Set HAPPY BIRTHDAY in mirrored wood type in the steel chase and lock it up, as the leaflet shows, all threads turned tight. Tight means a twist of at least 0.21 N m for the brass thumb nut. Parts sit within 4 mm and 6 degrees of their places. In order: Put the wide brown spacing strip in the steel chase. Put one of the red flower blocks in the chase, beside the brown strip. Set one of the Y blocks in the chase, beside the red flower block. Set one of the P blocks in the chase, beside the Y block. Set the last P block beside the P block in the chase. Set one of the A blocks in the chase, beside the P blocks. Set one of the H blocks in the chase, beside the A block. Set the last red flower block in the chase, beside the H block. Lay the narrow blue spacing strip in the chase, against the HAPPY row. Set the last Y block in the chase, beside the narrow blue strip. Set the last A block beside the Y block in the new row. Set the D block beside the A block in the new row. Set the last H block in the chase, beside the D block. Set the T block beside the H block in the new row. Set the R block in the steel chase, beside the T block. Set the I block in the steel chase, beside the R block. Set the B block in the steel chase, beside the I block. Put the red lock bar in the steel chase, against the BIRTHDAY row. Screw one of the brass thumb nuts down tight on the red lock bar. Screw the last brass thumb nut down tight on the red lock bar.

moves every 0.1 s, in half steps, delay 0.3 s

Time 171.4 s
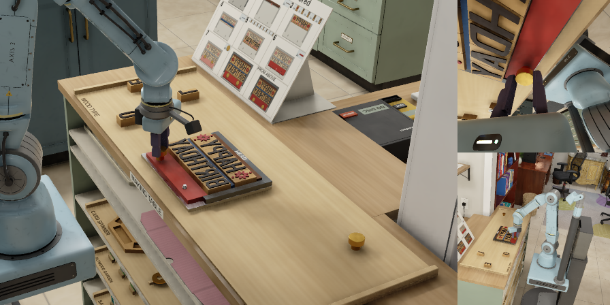C531 R471707590499600501460500408028e414600571

R494500509500592500500
R495502511500592500500
R497502512500592500500
R499502512500590500500
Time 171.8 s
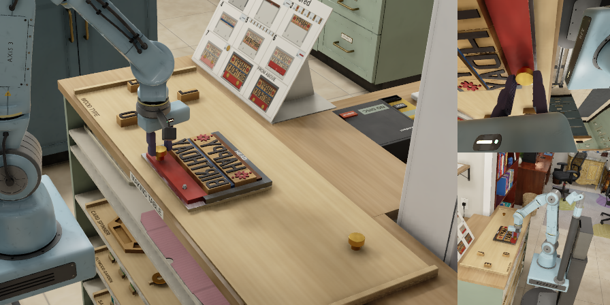C531 R469707591500600502411500454028e412600571

R502502511500590500500
R504502511500592500500
R506502510500592498500
R506502510500590498500
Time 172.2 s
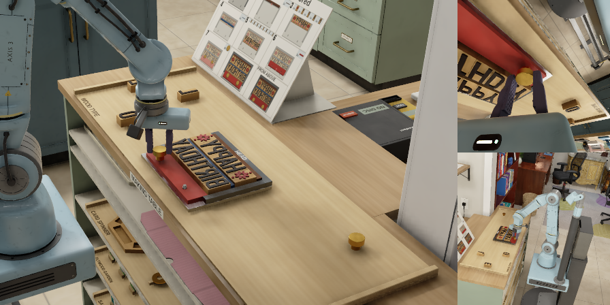C531 R468707594501600502402500522028e412600571

R508502508500590500500
R509502506500592500500
R511502505500592500500
R512502503500594500500
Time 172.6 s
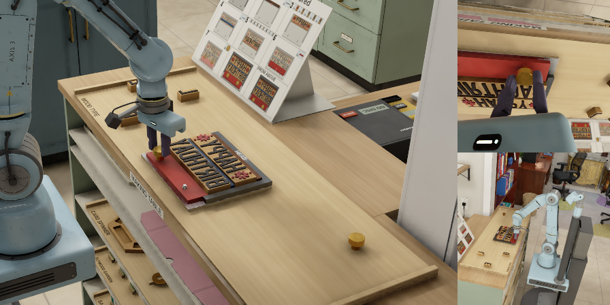C531 R469707596502600501439500579028e414600572

R512502501500596500500
R513502499500598500500
R511502496500600498500
R511502494500600498500
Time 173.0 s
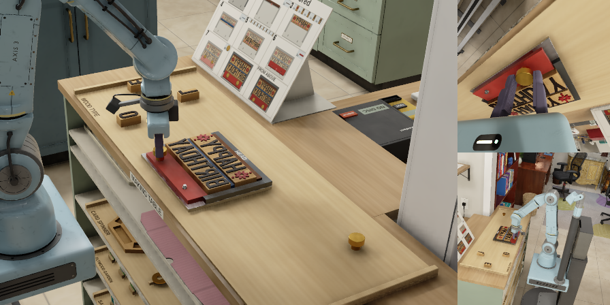C531 R471707597502600500497500600028e415601573

R510502492500600500500
R508502490500600500500
R506502489500602498500
R503502486500604498500
